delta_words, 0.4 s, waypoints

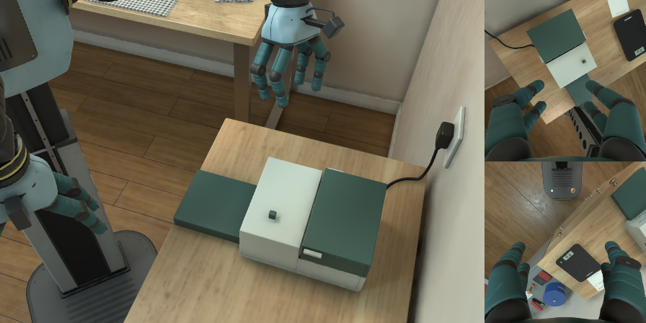R -245 531 314, 0 100 0, 90 0 44, 112, tips 19 -66 131, 19 66 131, -19 66 131, -19 -66 131. L 77 539 586, 5 95 -31, -75 -17 -64, 59, tips 19 37 131, 19 -38 131, -19 -38 131, -19 38 131. Camera 818, 0 78 63, 100 0 0

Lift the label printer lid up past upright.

R right 0 tipaway 0 L right 23 down 29 away 12 tipnear 14 ccw 13 tipright 1 close 9t500498500i500502500m500502500r500498500
